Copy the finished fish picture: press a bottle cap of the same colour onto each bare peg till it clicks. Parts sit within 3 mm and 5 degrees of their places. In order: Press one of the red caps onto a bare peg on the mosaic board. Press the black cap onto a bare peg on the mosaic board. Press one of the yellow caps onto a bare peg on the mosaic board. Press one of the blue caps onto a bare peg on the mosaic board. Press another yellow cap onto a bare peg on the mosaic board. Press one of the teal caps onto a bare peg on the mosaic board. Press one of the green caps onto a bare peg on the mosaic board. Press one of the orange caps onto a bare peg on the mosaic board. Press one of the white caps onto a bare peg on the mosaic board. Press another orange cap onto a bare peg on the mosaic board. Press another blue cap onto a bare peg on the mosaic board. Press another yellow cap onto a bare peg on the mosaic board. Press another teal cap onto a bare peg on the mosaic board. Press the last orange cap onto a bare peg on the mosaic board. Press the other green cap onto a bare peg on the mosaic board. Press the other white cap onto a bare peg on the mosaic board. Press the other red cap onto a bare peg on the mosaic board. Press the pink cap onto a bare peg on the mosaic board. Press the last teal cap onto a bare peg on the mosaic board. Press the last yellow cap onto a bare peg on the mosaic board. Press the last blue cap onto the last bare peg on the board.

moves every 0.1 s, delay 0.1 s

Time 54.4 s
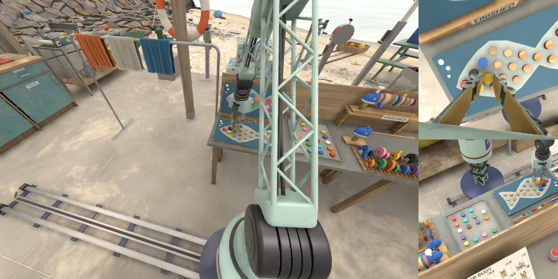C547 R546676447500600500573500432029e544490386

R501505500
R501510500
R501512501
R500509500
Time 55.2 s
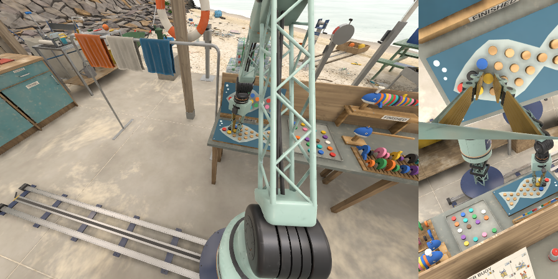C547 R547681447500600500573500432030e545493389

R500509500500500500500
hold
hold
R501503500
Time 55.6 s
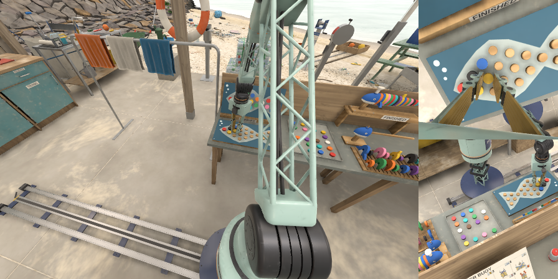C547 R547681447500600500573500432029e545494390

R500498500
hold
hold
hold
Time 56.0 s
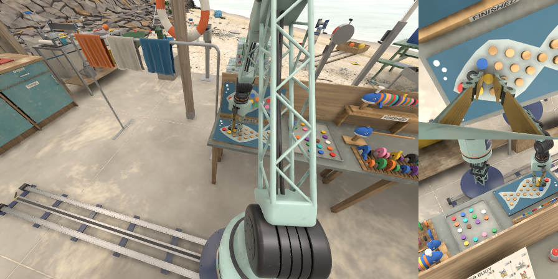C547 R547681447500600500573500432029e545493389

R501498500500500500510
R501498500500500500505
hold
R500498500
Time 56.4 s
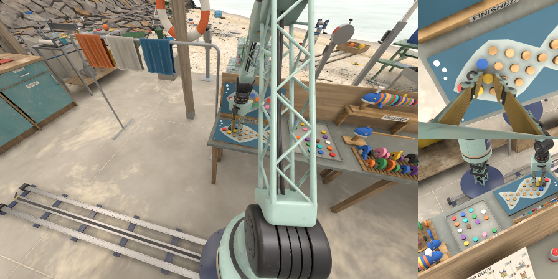C547 R547681447500600500573500432039e545493389

R499495500
R500486500
R506479498500500500511
R516477494
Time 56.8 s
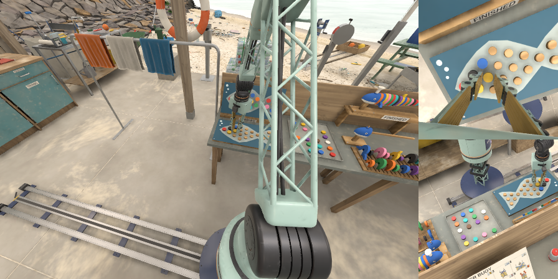C547 R547677447500600500573500432035e545491388

R529482489500500500500
R541487485
R549494482
R551498482
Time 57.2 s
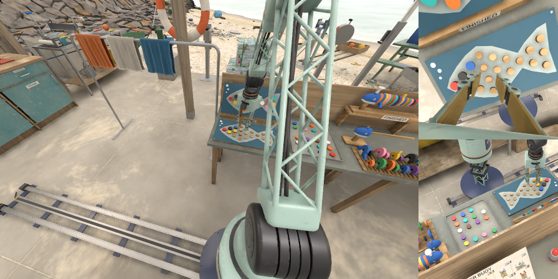C547 R560670442499600501573501432046e552485381

R551500481
R551501481
R551501481
R550500481
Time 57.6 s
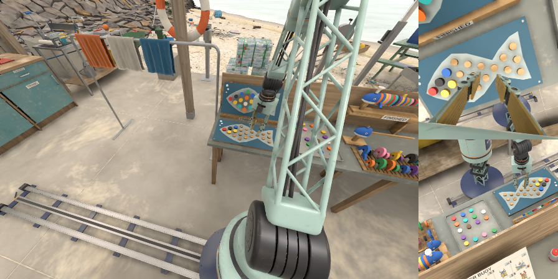C547 R582670434499600501573502432046e566483377

R550500481
R551500481
R551501481
R551501481
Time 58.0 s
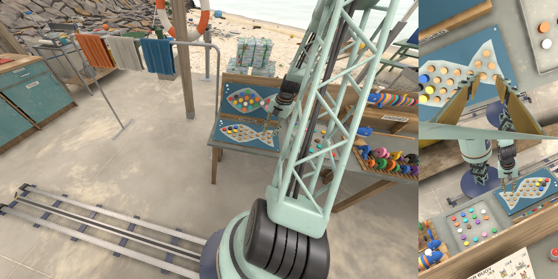C547 R603670427498600501573502432046e580483372

R550501481
R550500481
R551500482
R551500482
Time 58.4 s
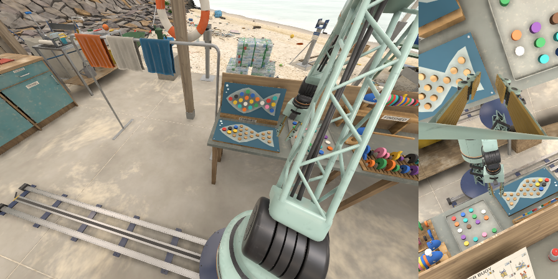C547 R624670419498600501573502432046e594483367

R551501481
R550501481
R550501482
R550502482
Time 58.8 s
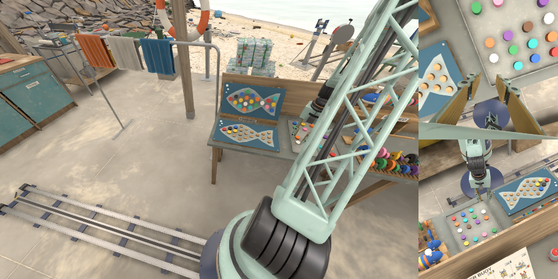C547 R645670411498600501573502432046e607485361

R549505482
R545511484
R534516488
R520519493
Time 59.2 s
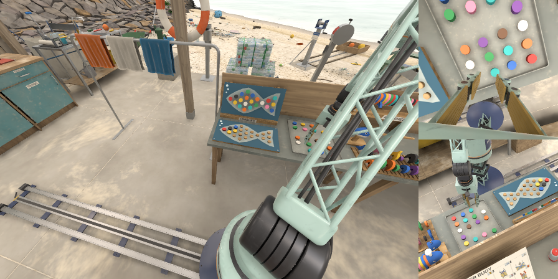C547 R665673404498600500573502432046e620489356

R508515497
R502508499
R500502500
hold
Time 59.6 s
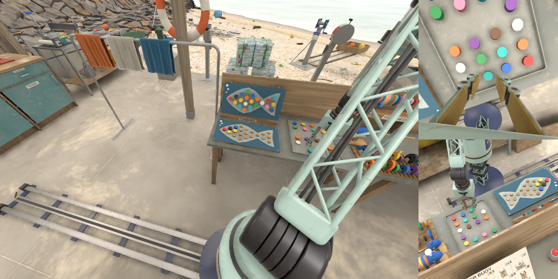C547 R668678403499600500573501432046e625494356

hold
hold
R500506500
R500513500
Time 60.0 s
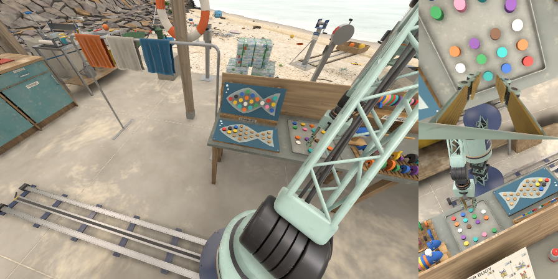C547 R668678403500600500573500432046e625494357

R500515500
R500511500500500500460
R500506501500500500460
R500503501500500500460
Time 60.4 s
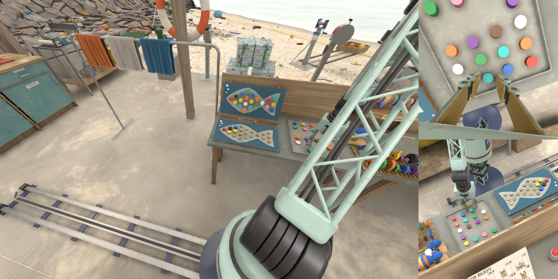C547 R668683403500600500573500432039e627497359

R500501500500500500467
hold
R500501500
hold
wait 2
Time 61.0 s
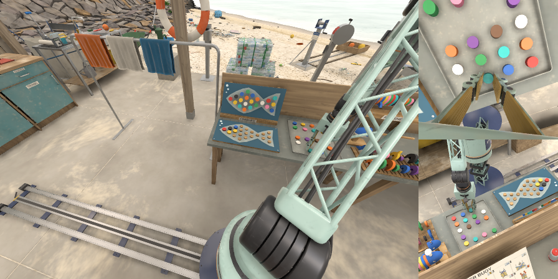C547 R668684403499600500573500432029e627498359

R498489500
R493477502
R480467505
R466469509
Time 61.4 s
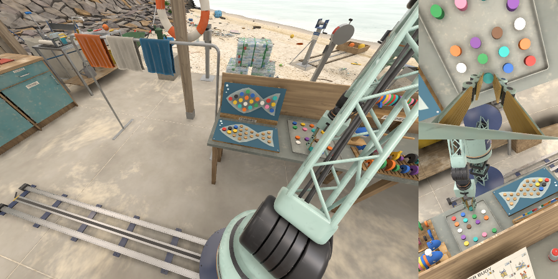C547 R666677404500600501573500432029e625494358

R454479512
R448489514
R446497515
R445499515
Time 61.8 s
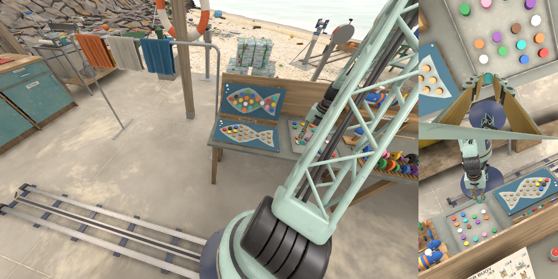C547 R647670408501600500573499432029e611485358

R446500515
R445501515
R445500515
R445500515
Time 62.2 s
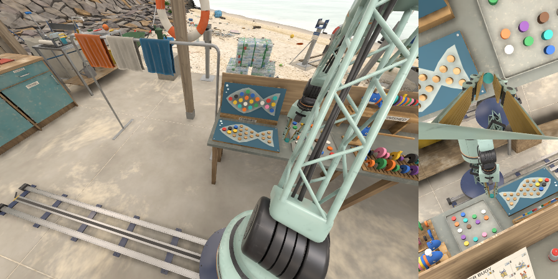C547 R624669415501600500573499432029e597482364

R446501515
R445501514
R445500515
R445500515
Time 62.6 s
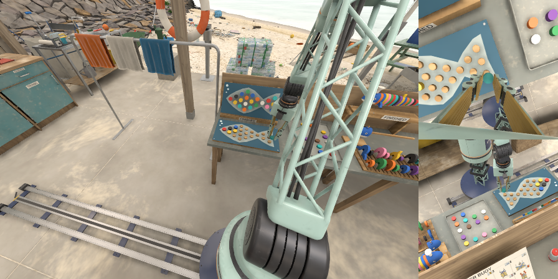C547 R601670420501600500573499432029e582481369

R445501515
R445501515
R445500515
R445500515
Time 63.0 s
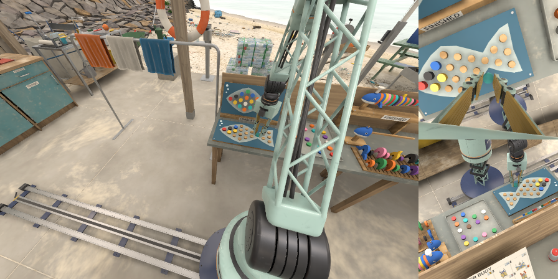C547 R579669426501600499573499432029e567480373

R445502515
R446503515
R449506514
R454509513
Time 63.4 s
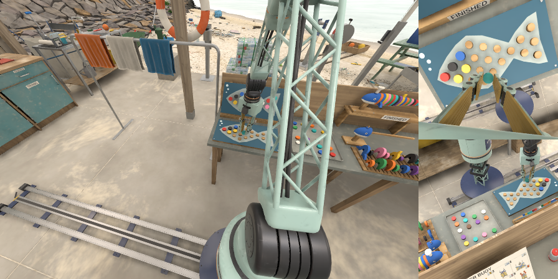C547 R556670432501600499573499432029e552481377

R467513510
R480515506
R492511502
R498505501
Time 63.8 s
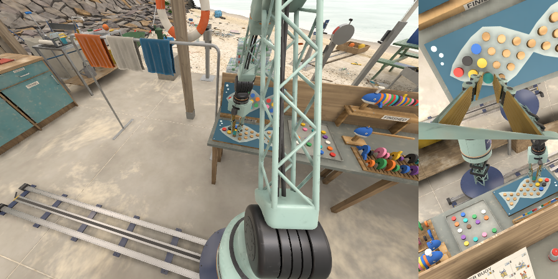C547 R544675435501600499573499432029e542485382

hold
hold
R500505500
R500509500
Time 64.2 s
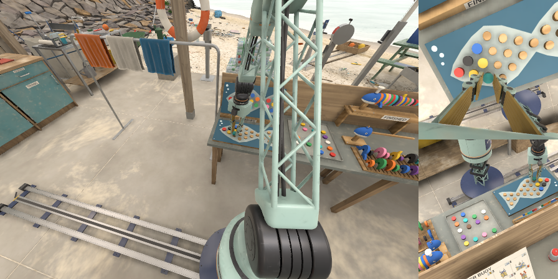C547 R544676436499600500573500432029e543486382

R500511500
R500509500
R500508500
R500509500
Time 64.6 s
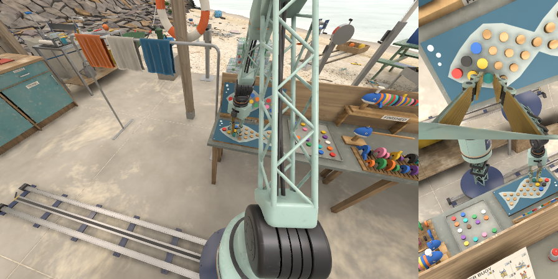C547 R544680436500600500573500432029e543488385

R500509500
R500510500
R500511501
hold
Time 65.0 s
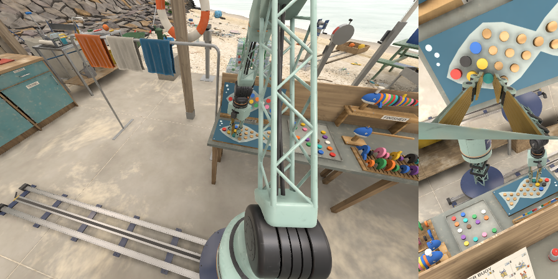C547 R544681436500600500573500432030e543490386

R500509500
hold
R500507500
R500503500
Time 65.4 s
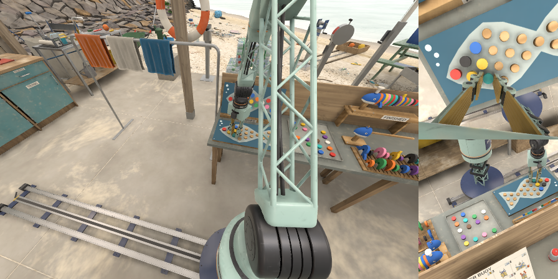C547 R544682436500600500573500432030e543490387

R500498500
hold
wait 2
R500498500500500500510
R500498500500500500505
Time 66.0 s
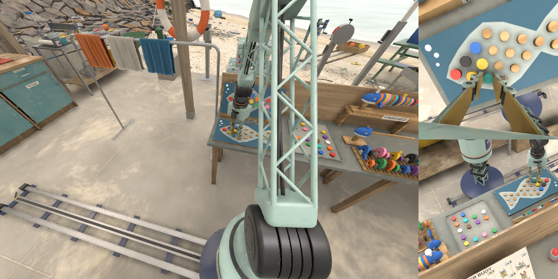C547 R544681436500600500573500432030e543490386

hold
R500499500
hold
hold
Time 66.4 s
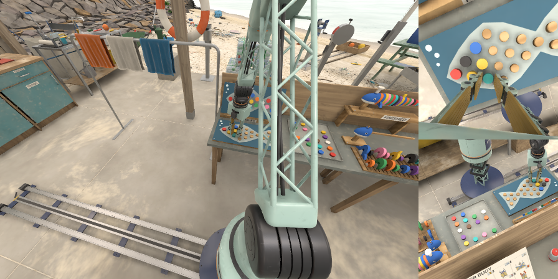C547 R544681436500600500573500432035e543489386

R500495500
R500486500
R507479500500500500511
R518476502
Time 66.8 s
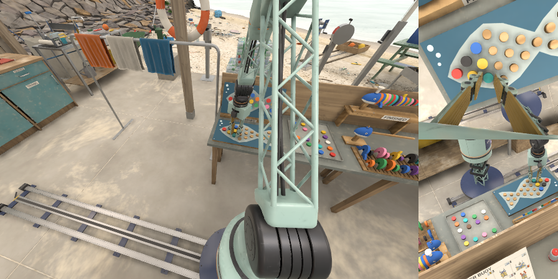C547 R544678436500600500573500432035e543487384

R533480503
R546487505
R554495506
R557499507
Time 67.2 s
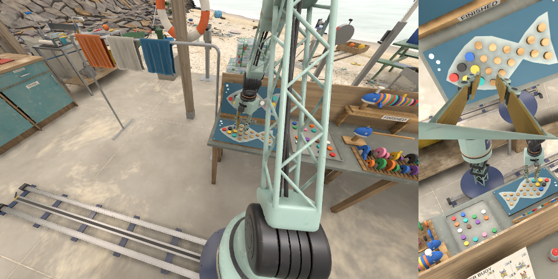C547 R556670437499600500573501432046e551483379

R557499506
R557501507
R556501507
R556500508
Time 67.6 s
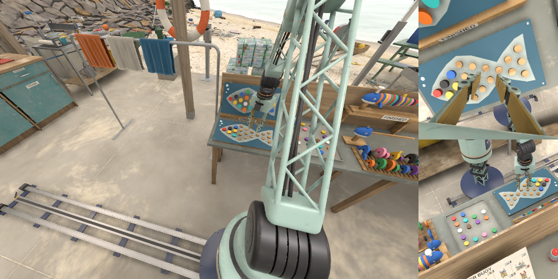C547 R580670440498600499573501432046e567485379

R556500509
R556501509
R556501510
R556500511
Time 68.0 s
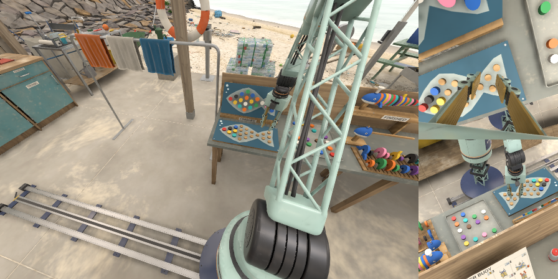C547 R603670443498600499573501432046e581489379

R556501511
R555501512
R555501513
R555501514
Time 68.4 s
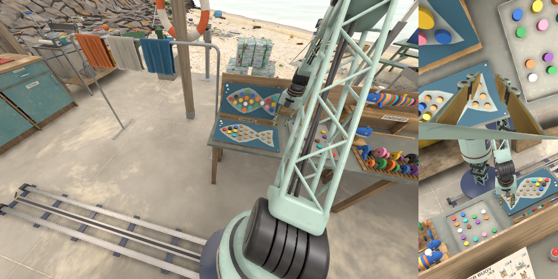C547 R626670448498600499573501432046e594496379

R555501516
R554502517
R552506517
R547512517
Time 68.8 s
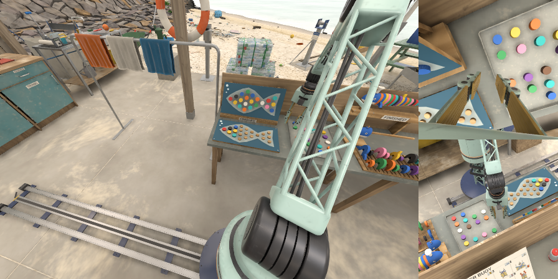C547 R649670455498600499573501432046e607505381

R536517514
R521520510
R509516505
hold
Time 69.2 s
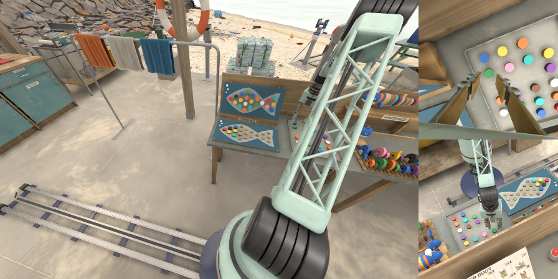C547 R664676460498600498573501432046e616517384

hold
hold
hold
R500507500
